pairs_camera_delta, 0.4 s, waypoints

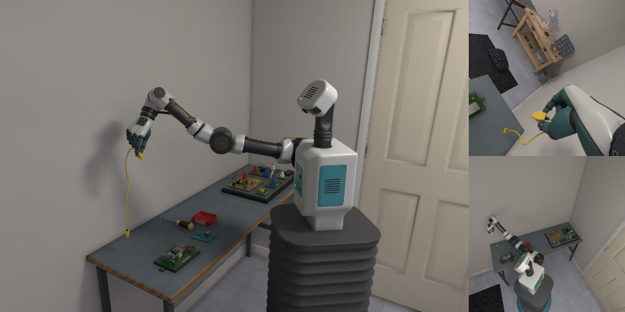R -378 -17 1356, -24 90 36, -24 31 -92, 6, tips 17 32 125, 16 61 126, 7 45 62, -10 43 55, -22 42 51. Base. Camera 888, 1 -95 -31

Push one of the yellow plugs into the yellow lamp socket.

position x=-1 y=+0 z=-1 grip=-6 thumb thumb_x=+2 thumb_y=+17 thumb_z=-5 index index_x=+2 index_y=-17 index_z=-6 middle middle_x=+0 middle_y=-1 middle_z=+0 ring ring_x=+0 ring_y=+0 ring_z=+0 little little_x=+1 little_y=+0 little_z=+0 | base forward=-3 left=-4 turn_left=-0.1
